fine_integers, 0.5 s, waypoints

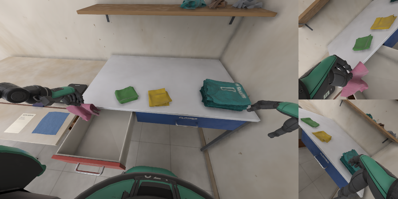R 336 -401 1003, 15 11 -98, 93 33 18, 88, tips 15 -5 125, 21 99 125, 4 98 125, -13 99 122, -28 99 105. L 389 410 946, 5 -3 -100, -97 24 -6, 0, tips 19 -45 122, 24 -59 126, 3 -56 126, -13 -50 122, -28 -52 109. Base. Head 6 46. Camera 110 8 1353, 64 7 -76, 10 -99 -1
33590,-40114,100333,17660,25068,2685,8827,1475,-477,12479,2085,9853,12544,410,9845,12530,-1263,9878,12154,-2751,9865,10534,38937,40987,94616,-19241,24500,-822,0,1902,-4483,12193,2371,-5940,12623,279,-5642,12558,-1280,-5016,12206,-2791,-5250,10939,0,0,0,1010,7988

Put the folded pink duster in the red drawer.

33550,-40132,100340,17659,25066,2690,8804,1481,-474,12482,2077,9872,12544,415,9864,12530,-1260,9917,12152,-2750,9882,10529,25767,40478,81761,-16516,27352,295,0,1837,-6707,11064,2029,-3993,11818,407,-4670,12068,-1280,-5010,12207,-2799,-5243,10939,-1,1,-2,1008,7985
